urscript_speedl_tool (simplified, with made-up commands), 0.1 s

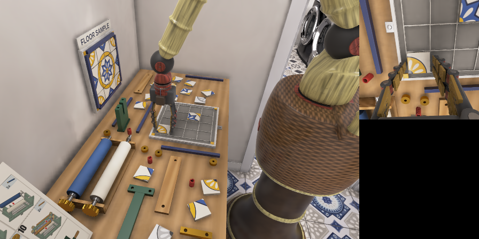R -48 598 728, 1 100 0, 98 -1 -19, 62. Base. Camera 646, 2 62 79, 100 -3 0

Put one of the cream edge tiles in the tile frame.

speedl(in_tool([-0.155, -0.008, -0.061, 0.00, 0.00, 0.09]), a=5)
rq_move(127)
set_base([0.000, 0.000, 0.00])
